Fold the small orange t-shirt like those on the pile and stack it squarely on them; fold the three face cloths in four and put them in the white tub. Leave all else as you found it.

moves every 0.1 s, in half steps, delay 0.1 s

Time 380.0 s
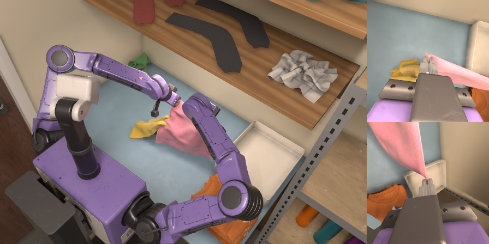C549 R539725445537582543553443563002e544678341 L505741487538580547577501436004e403674468

R503502505500498500500 L525496532518500485500
R496506499497500501500 L512502515513500487500
R487518487494500504500 L494516498506498496500
R477532475491500508500e508510494 L479532482497498503500
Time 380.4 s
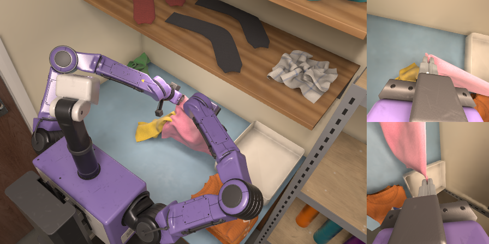C549 R539726446536583543553444564002e544678342 L508741491544573552577500436004e404675468

R467546461488500511500 L467548468491498508500
R461556453488500511500 L457556458488500511500
R461558451485500512500 L454558455488500511500
R461556451485500512500 L454552455485498512500e490502505
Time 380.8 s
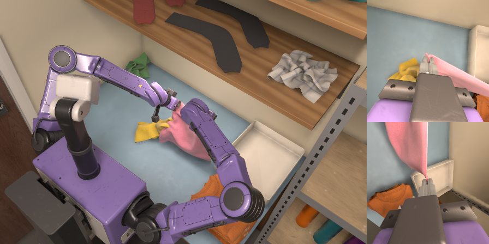C549 R534734439531587538555451567002e546680340 L502749485541577549577500436004e403674468

R461552453484500511500 L456546456485498512500e491504508
R463550454483500513500 L456544454485498512500
R463550454483500513500 L456542454485498512500
R463548454483500513500 L456540454485498514500
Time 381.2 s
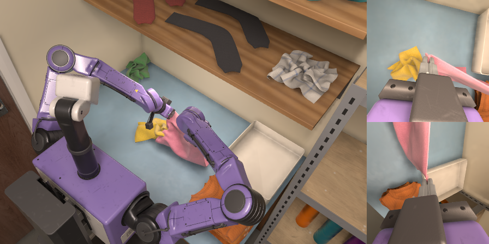C549 R528742432525592531558460571003e546681339 L496756478536583543577500436004e401675469

R463548454483500513500 L455536453485498514500
R463548454483500513500e508512496 L455534453485500514500e491502503
R463548452483500513500 L453534453485500512500e488502504
R463546454485500514500 L455530451487500513500e490502505
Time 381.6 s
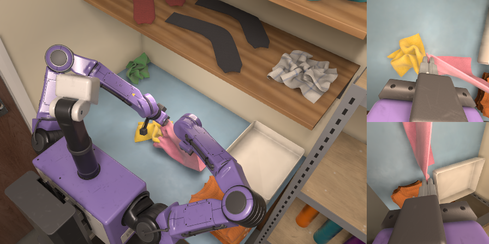C549 R522750425519595523561470574003e547682338 L489761471530588536577500436004e400675469

R465542454485500514500 L456528454488498511500
R467538459485500512500 L461522458488498511500
R475528468489500509500 L469516466491498509500
R482520477492500506500 L479510476
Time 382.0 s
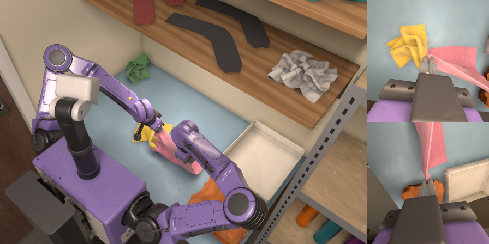C549 R517756419513598516562480576002e548683338 L483765464525592531577500436004e399675469

L485506487
hold
R499502497
hold
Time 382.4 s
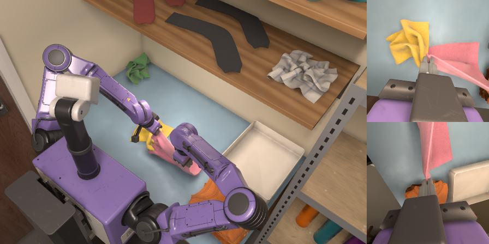C549 R516757417512598514563482576002e548683338 L482766462524593530577501436004e399674469

hold
R503502503497500501500 L500502500497498501500
R508504507497498503500 L500506500495498503500
R516510516492496506500 L501510503492496506500
R523516525489494509500 L504516506487494508500
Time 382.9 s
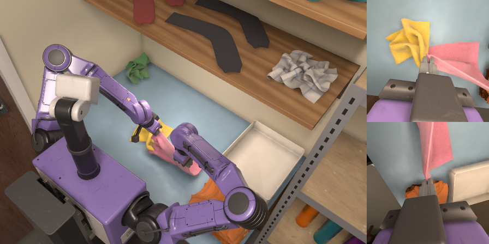C549 R516758418511599513562483576002e549684339 L482766462523593528577500437004e399675469

R531522534484492511500 L506522508484492511500
R537528540482490515500 L508526509481492513500
R539532542482490517500 L509530509481492513500
R540534543482490517500e514530558 L509532509481492513500
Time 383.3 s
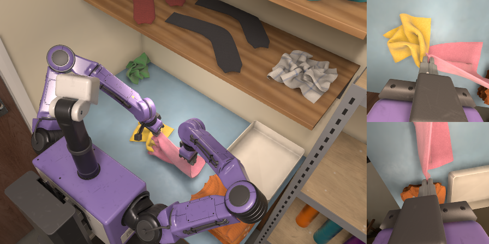C549 R521761423504600505560494580002e550686347 L482770463517596521580499440004e402678472

R539536542482492515500 L511532512484492511500
R539538542482492515500 L512534515484490509500
R537542542482494515500 L514534515487490508500e525536521
R537544540484494516500 L516536516487492508500e527536520
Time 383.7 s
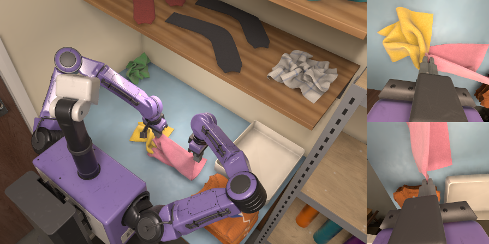C549 R527767430495600494556507583002e552690356 L484775465510599512582499443004e406683475

R534546537484494516500 L516536516487492508500e528536518
R532548536485494514500 L516536516489492509500
R529550533485494512500 L516536516489492507500
R527552532487496513500 L514536515492494506500
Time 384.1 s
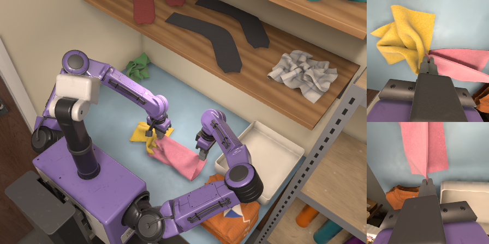C549 R533774436487598485552520583002e552696366 L487780468505600506585499447004e411688477

R526554530488496511500 L512536515492496504500
R525556527490496511500 L511536512494496504500
R522556522491496509500 L509532511494496504500
R519552519491496509500 L509530509494496504500
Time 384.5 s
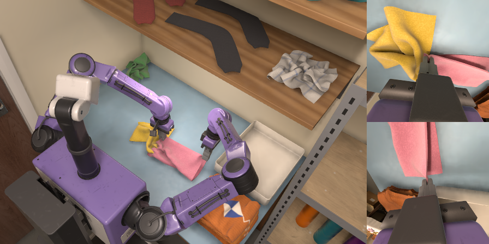C549 R537782441481596478548529583002e551702375 L489786470502600502586499449004e414692478

R512540515 L508522509
R507528511496498505500 L504516506
R504516506e501520509 L501508503
R501506503499500502500 L500504500500498500500
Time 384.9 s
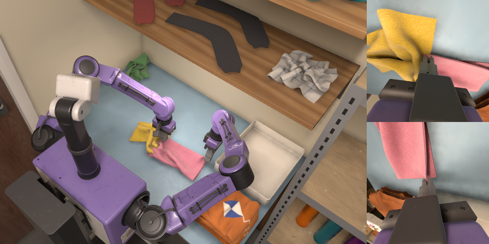C549 R539789443478594474546533582002e550707379 L490790471500600499587499450004e416695479

hold
R500500500
hold
hold
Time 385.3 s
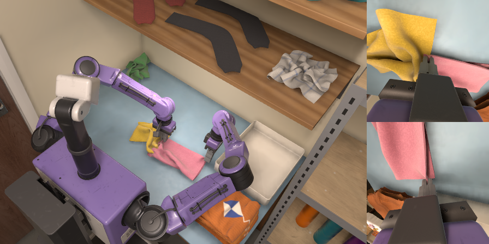C549 R539789443478594474546534582002e551708379 L490790471500600499587499451004e416695479

R500500500500500500510 L497500501499500502510
R502500501500500500508 L495500503499500502514
R503498503 L490500505
R505496504500500500510 L485498508500500500531e485502508
R504492506 L482498509e480502510
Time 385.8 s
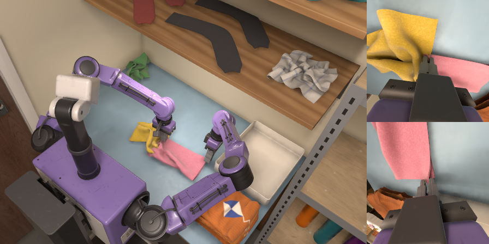C549 R539789443478594474546534582011e550708379 L489790471500600499587500450004e415695479

R506486508500498500509 L482494511500500500535
R506472513505492497500 L482484511
R509456516512484496508 L486466510
R508434520517478493500 L487444508
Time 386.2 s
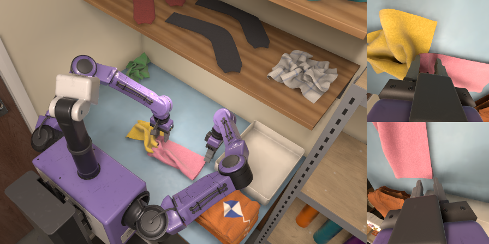C549 R540787445479594475544533583038e550706379 L486789473500600499587500450039e412694480

R504424520520474492504 L489428507502500501500
R497434520520468492500 L487430506e469472492
R492454516516462495500 L487442508502502501500
R487474515513456498500 L484456509500504500500
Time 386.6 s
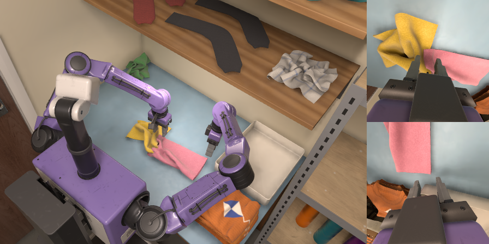C549 R541776448486597482532522592042e550701377 L484779474500600500587500450039e407689479

R485484514511452499504e503504499 L483464513500506500500
R481488513511450499500e504508501 L481468513500508500500
R479490512509448499500e502506501 L478470514
R475490511509448499500e501506503 L478472516499506502500
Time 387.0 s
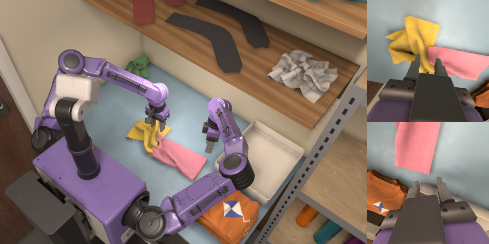C549 R538773450490598485508516598046e550702377 L482773476500600500585500448039e403687479

R471492511508448501504 L475476517499506502500
R467494510508450501500 L475478519499508502500
R465496509508450501500 L472478520500508500500
R461494510508450501500 L470480520
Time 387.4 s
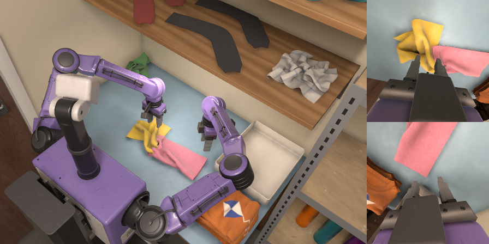C549 R534772452494599487480511597050e550703377 L478769479499600500583500444039e398687479

R457494509508450501504 L468480521500506500500
R453496508508448501500 L467482523500506500500
R451496507508448501500e501510504 L466484525500506500500e462508506
R447498506511448499500e503514505 L464488526500506500500
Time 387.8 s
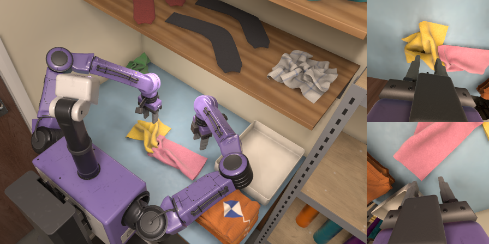C549 R527771453497600491454507588054e549703378 L473766482500600500581500442039e392687479

R444498504511450499504 L463488528500506500500
R438498502510450501500 L461490527500508500500
R434498501508450501500 L459492528
R435498499508452501500 L459494527499506502500
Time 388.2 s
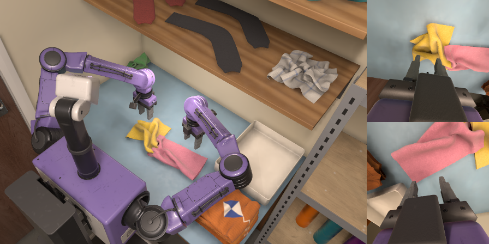C549 R518771454499600495431503573058e549705379 L467764486500600500579500439039e385688480

R439498499506458500500 L464496526499506502500
R453500497506468500500 L472498520
R465500497504478501503 L480498515
R480500497502486501500
